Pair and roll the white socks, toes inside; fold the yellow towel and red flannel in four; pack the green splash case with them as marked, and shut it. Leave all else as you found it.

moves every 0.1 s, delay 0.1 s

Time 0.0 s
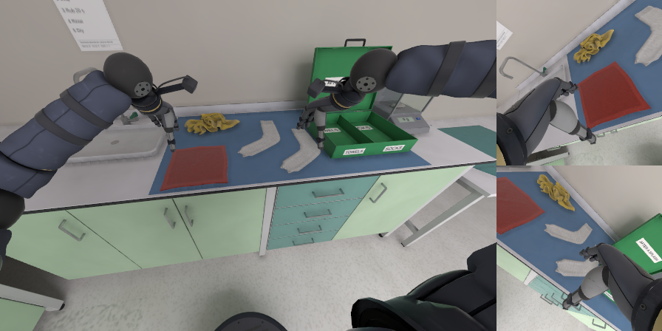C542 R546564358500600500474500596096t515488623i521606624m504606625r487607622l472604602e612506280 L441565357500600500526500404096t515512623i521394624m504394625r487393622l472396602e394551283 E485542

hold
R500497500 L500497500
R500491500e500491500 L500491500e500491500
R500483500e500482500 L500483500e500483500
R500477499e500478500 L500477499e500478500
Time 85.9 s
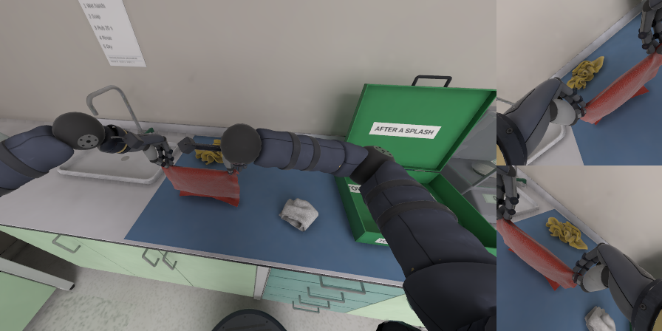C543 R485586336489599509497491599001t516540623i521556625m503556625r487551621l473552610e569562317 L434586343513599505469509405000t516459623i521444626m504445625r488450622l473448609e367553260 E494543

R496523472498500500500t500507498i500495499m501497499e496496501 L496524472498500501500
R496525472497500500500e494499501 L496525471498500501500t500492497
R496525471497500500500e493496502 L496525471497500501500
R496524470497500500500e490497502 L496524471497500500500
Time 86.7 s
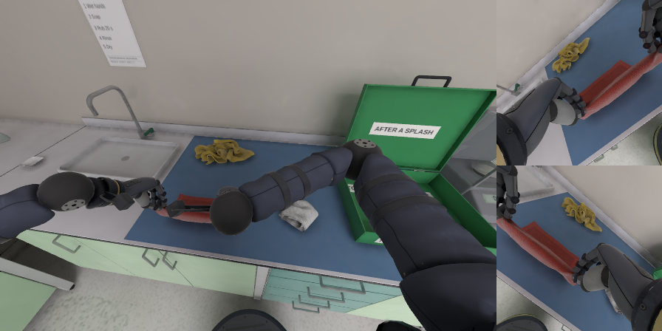C543 R481608309489599502497498600001t516540624i521555625m504556625r487551621l473552610e560558319 L430608316510599499469502405000t516459623i521444626m504445625r488450622l473448609e360555237 E494543

R497516475498500499500t500507498i500496499m500497499e483510500 L496515475498501500500
R497511482r500499500 L497511482
R499506490499500500500i499495499 L499507490499500500500
R500503496t500508497l500499500 L500503496
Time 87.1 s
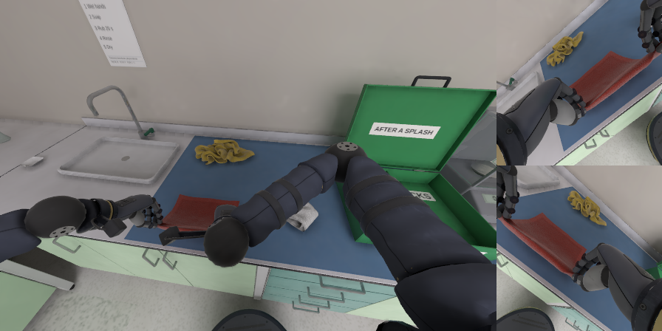C543 R480613301490599500497499600001t516540624i521555625m504556625r487550621l473552610e554561319 L429613308510599497469500405000t516459623i521444626m504445625r488450622l473448609e360554231 E494543

Rm500496498
Ri500495498m500496499r500499500
hold
hold
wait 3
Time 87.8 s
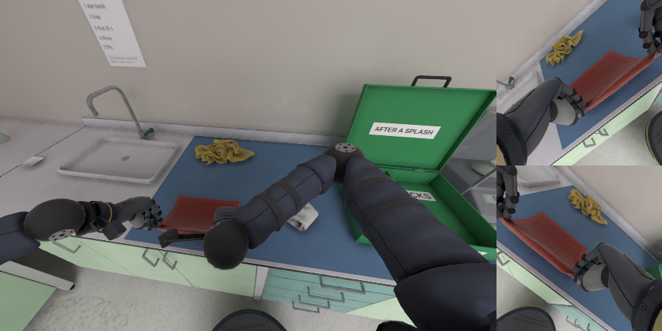C543 R480613301490599500497500600000t516540624i521554625m504555626r487549621l472551610e554562319 L429613308510599497469500405000t516459623i521444626m504445625r488450622l473448609e360554230 E494543

R501501505 L500500505
R501502511 L500502512
R502503521t500506498i499497499 L501504521
R502505529t500508497i499495498m501496498 L502505529
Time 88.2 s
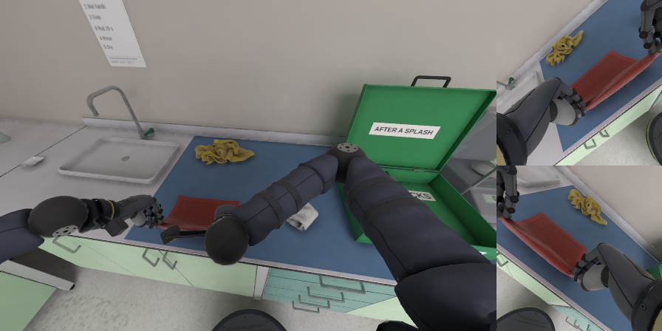C543 R480614303490599500497500600000t516543623i521552625m504555626r487549621l472551610e555562319 L429614310510599497469500405000t516459623i521444626m504445625r488450622l473448609e360555232 E494543

R502506533t500510497i499494498e518494500 L502505533
R503506534t501512495i500493497m500495497 L502506534
R503507534t501514495i500492497m500494497 L502507533i500507497
R503510533t501516493i499490496m500493497l500499500 L502510531t500489496i500508497m501503499
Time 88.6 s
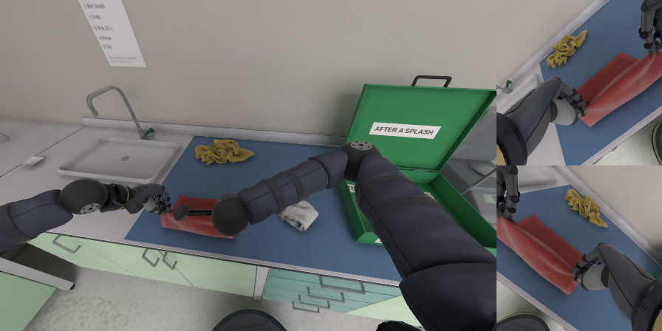C543 R481616318490599499497500600000t516544623i521553625m504555626r487549621l472551610e564560318 L430616326510599496469500405000t516459623i521444626m504445625r488450622l473448609e363560247 E494543

R504513531i499490496 L503513530t501487495i499509496e509506526
R504516530m501493497r500499500 L503516529t500490496i499508497
R504517527 L503516527t500488495i499509496
R504517523 L503517522t501486494i499511496m500504498
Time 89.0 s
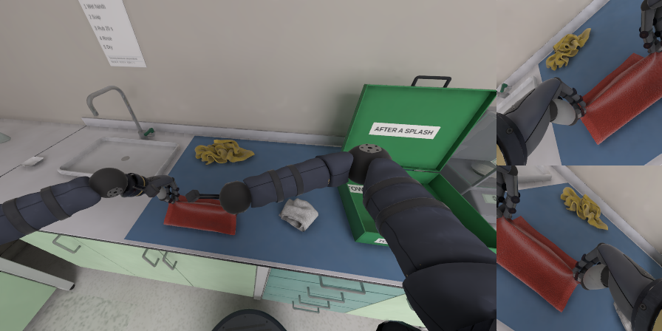C543 R482622330490599499497500600000t516546622i521553625m504554626r487549621l472551610e567562318 L431622337510599496469500405000t516458623i521444626m504445625r488450622l473448609e366562256 E494543

R503516519e503504499 L502515518t501484494i499512496m500505498
R502515514 L502514514t501486494i499511496m500504498
R501510510 L501510510t500492497i499507497m500502499
R501507506 L501506506t500493497
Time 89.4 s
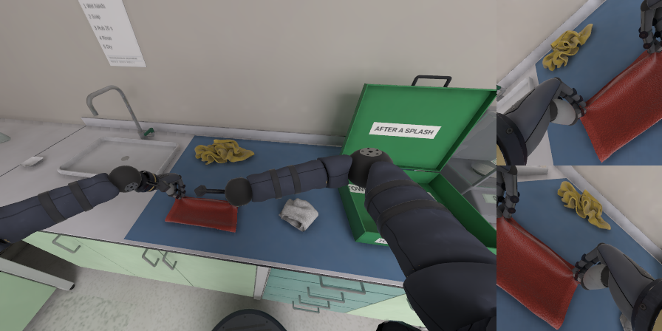C543 R483628339490599499497500600000t516546622i521553625m504554626r487548621l472550610e569564317 L432628346510599496469500405000t516458623i521444626m504446625r488450622l473448609e370566263 E494543

R501503503t501512495i499491496m500494497 L500503503t500493498i499507498
Rt500505498i499494498m500496498
Rt499503499i499495498 Li500507498
Ll500501500
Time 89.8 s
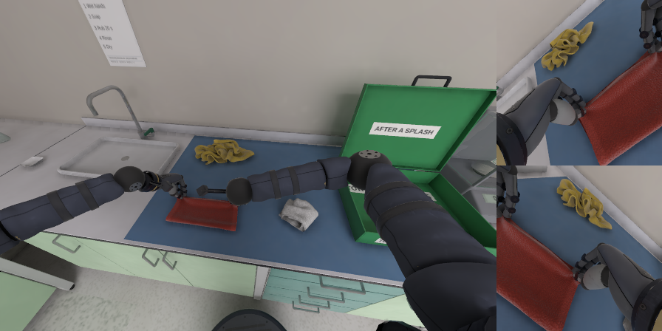C543 R484630340490599500497500600000t517545622i521554625m504554626r487548621l472550610e569565317 L432630348510599497469500405000t516458624i521444626m504445625r488450622l473448609e371567264 E494543

Rm500497498
Rt499499499i500500499m500502499r500505501l499505500 Lt500498499i500502499m500498500r499496500l499496501
Rt499488501i500509501m500510500r500510501l499511501 Lt499509500i500493499m500491500r499486501l499489501
Rt500482502i500511500m500516501r499519500l500517500 Lt499516501i500486500m500487500r500483500l500482500
Rt500483502i500514501r500516500 Lt499516501i500487500m500488500r501488500l500488500
